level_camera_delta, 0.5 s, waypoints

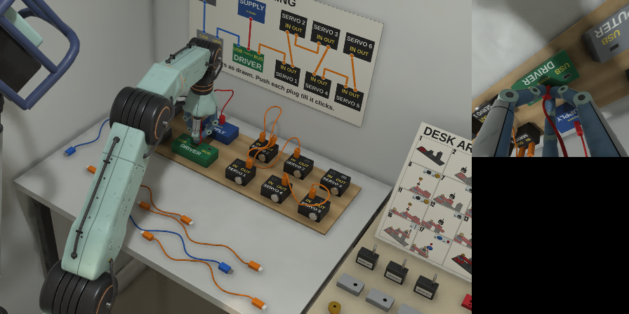R -45 1086 1394, -4 100 0, 14 1 99, 6, tips 0 -16 145, 6 3 145, -9 5 145. Base. Camera 1152, 3 64 77, 100 -5 0

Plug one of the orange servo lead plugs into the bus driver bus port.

R500498499500500500525t500492501i514508501m490506501 B500500500
